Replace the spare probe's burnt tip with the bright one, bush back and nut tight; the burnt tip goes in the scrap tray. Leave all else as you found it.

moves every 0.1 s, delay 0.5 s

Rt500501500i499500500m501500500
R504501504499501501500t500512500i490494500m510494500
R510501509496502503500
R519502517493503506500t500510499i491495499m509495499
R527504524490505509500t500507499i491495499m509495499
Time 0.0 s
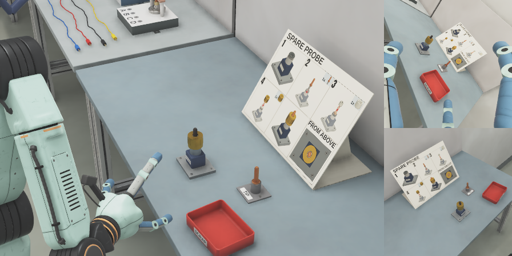C534 R472701491538513592592483465142t500418647i571541647m429541647e421626480

R532505529488506510500t500506500i490495500m510495500
R533505530487506511500t500506500i490494500m510494500
R533505530487507511500t500506500i489494500m511494500
R533505531487507511500t500507500i490494500m510494500
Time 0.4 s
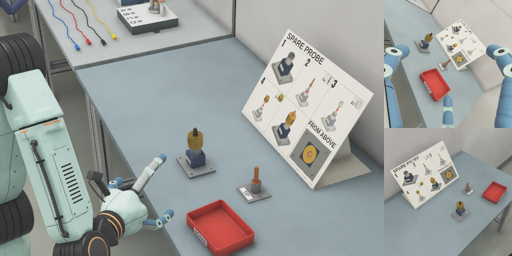C534 R475702494539518590592484464126t500429647i561535647m439535647e419625482

R531505533487507511500t500508500i490494500m510494500
R528505534487507511500t500508500i490494500m510494500
R523505535487507511500t500509500i495497500m505497500
R519506538487507511500t500509500i496497500m504497500
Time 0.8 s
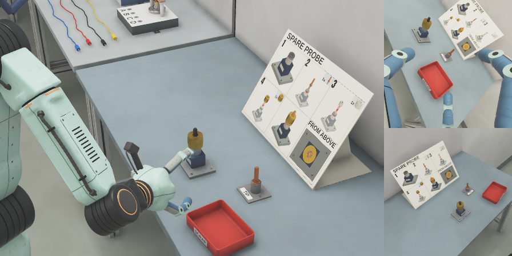C534 R489705506540540582591492459104t500437647i550529647m450529647e411623491

R514506540487507510500t500511500i497498500m503498500
R511505542487507511500t500503500i494497499m506497499
R507505544487506511500t500512498i481489495m519489495
R503506546487506510500t500504499i496498499m504498499
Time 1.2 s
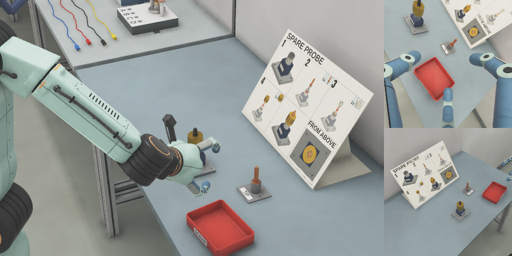C534 R502709520539562568588499452079t500447646i538522647m462522647e406623491

R497506547487507510500t500515497i487492496m513492496
R492506549487507511500t500499501i509505502m491505502
R490507550488506511500
R488508551488506511500
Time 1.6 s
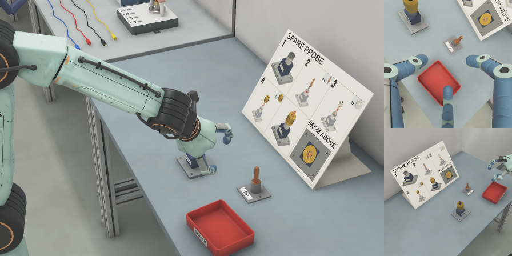C534 R508712537532580550582502443065t500456647i533519646m467519646e410623489

R486508550488506511500i505503501m495503501
R486507550488506511500
R486509549488506511500
R487512547489506510500
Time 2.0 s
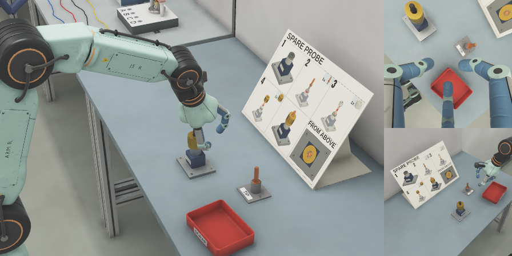C534 R506714558523593530576502435048t500465645i527515645m473515645e421626495

R491516534492504507500
R496520515
R498515503500500501500
hold
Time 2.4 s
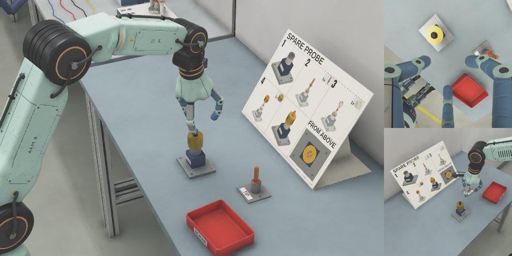C534 R500718580509599510569501428062t500461646i534519646m466519646e434634511

R500501500
hold
Rt500501500i499500500m501500500
R502509501t500504500i496498500m504498500
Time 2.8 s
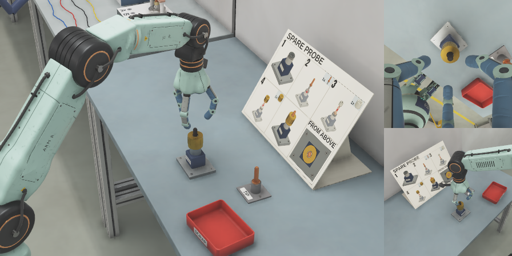C534 R497725591500600499566499425062t500461646i534519646m466520646e442645527

R505522502
R506530503500501500500t500504500i496498500m504498500
R504533502t500504500i496498500m504498500
R501527501t500504500i496498500m504498500
R500517500t500504500i496498500m504498500
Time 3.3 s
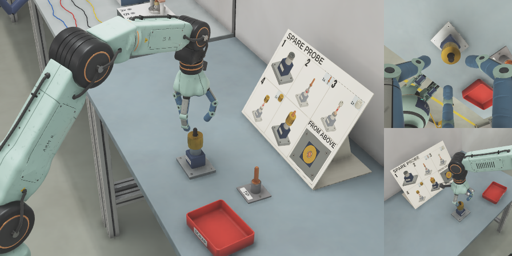C534 R496726591500600500566500425062t500461646i534520646m466520646e442645527

R500509500t500504500i496498500m504498500
Rt500504500i496498500m504498500
Rt500504500i496498500m503498500
Rt500504500i497498500m503498500
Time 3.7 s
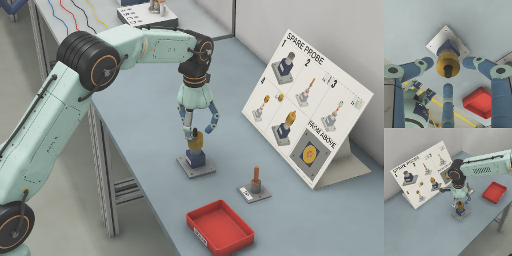C534 R498738592500600500565500424052t500466646i529517646m471517646e445649530

R500500500t500504500i496498500m499500500
Rt500501500i499499500m501499500
Rt500512495i485491493m516490493
Rt500520491i476485486m526485486
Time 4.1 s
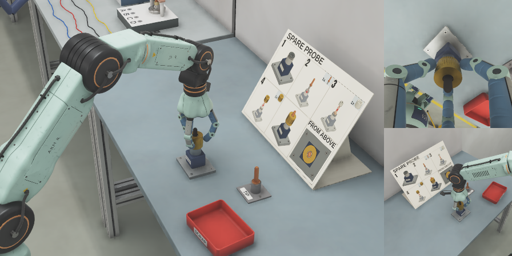C534 R498743592500600500565500424042t500471646i525515646m475515646e446650530

R500500500500498500500t500520491i476486486m525485486
R500500500500495500500t500519491
R500499500500491500500m524486487
R500499500500487500500
R500499500500479500500i477486487
R500499500500470500500
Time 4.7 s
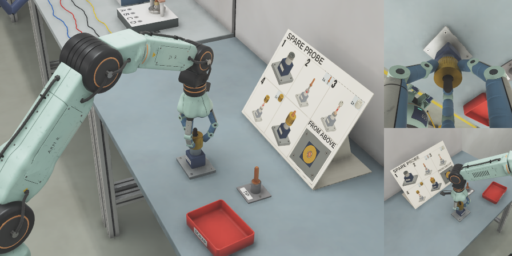C534 R498743592500600500565500424035t500475646i522513646m477513646e446650530

R500499500501462500500
R500499500501455500500
R501499500500451500500t500520491i476485486m526486486
R501499500500449499500t500523489i473483483m529484483
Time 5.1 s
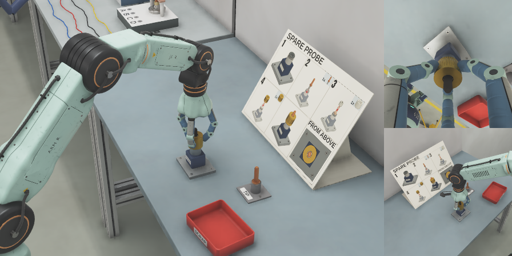C534 R498743592500600500574500433034t500475646i521513646m477513646e446650530

R501499500501449499500t500525487i470482480m532483479
R501499500501450500500t500527486i469481479m534482478
R501499500500451500500i469481478
R501499500500449499500m533482478
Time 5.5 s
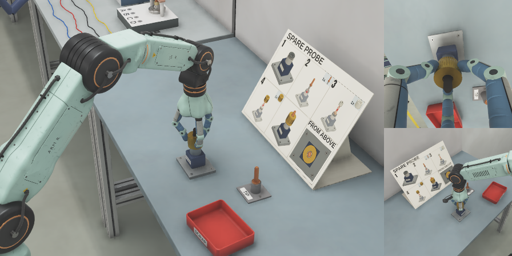C534 R498743592500600500599500483034t500475646i521513646m477513646e446650530

R501499501500450499500
R501499501501449500500
R501499501501449500500
R501499501500450500500
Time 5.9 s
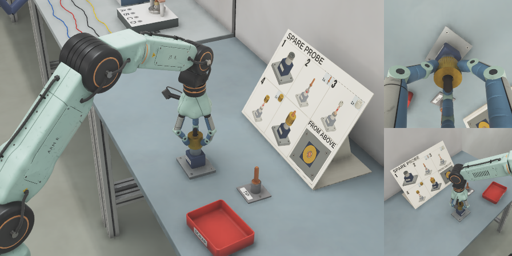C534 R498743592500600500583500556034t500475646i521512646m478513646e446650530

R501499501500449499500
R501499501501449499500
R501499501501450500500
R501499501501451500500
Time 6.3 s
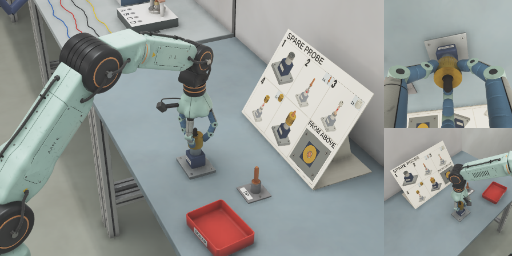C534 R498743592500600500519500598034t500475646i521512646m478513646e446650530

R500499501501450500500
R500499501500449500500
R500499501500449500500
R500499501501449500500
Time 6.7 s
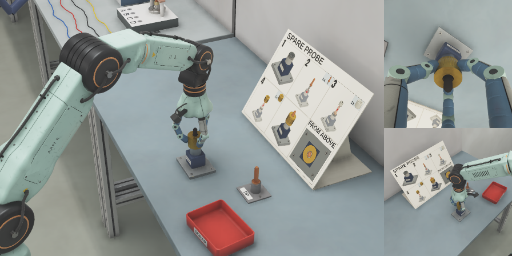C534 R498743592500600500445500584034t500475646i522512646m479513646e446650530

R500499501501450500500
R500499501501450499500t500526486i467482478
R500499501501464500500
R500499501500483500500
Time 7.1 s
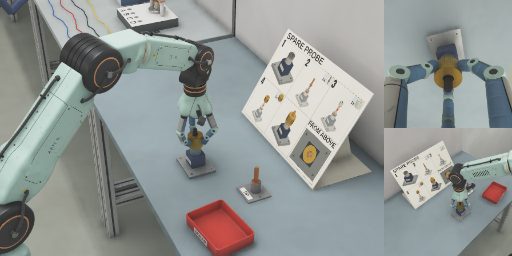C534 R498742592500600500403500523034t500476646i522512646m478513646e446650530

hold
hold
R500499501500502500500t500519491i476486486m524486486
R500499501500503500500t500506498i492496497m508495497
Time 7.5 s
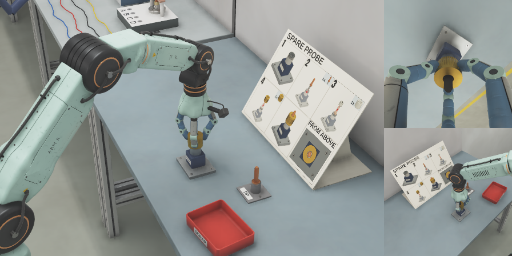C534 R498742592500600500414500449034t500476646i522512646m478513646e446650530

R500499500501504500500t500499500i501501500m499500500
R500499500501508500500t500496500i502502500m497501500
R500500500500526501500t500496500i502502500m497501500
R500500500500545501500
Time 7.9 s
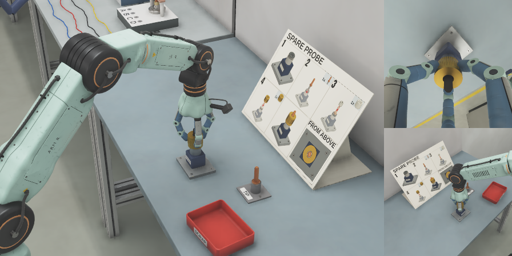C534 R499742592500600500423500436034t500476645i521513646m478513646e446650530

R500500500499553500500t500499500
R500500500499554500500
R500500500500554500500t500499500i501500500m499500500
R500500500500555501500i502500500
